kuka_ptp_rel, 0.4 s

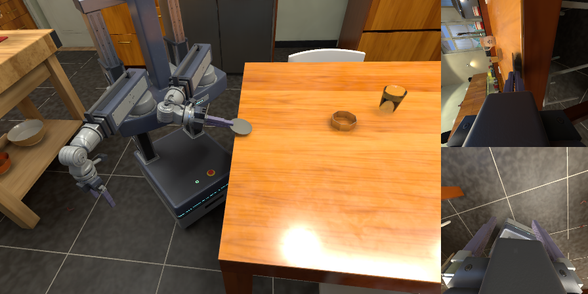R joints 50 5 5 0 -90 18, 314 -484 633, 0 0 -100, -93 -38 0, 80. L joints -51 7 10 -73 -100 3, 459 20 805, 62 73 -28, -18 -22 -96, 2. Torso joints 382. Camera 1047 -416 1416, -60 39 -70, 61 79 -7

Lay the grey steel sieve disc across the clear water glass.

L: PTP_REL {A1 2.77, A2 -1.2, A3 -1.1, A4 -1.26, A5 2.64, A6 -0.95}
L: GRIP(0.3)
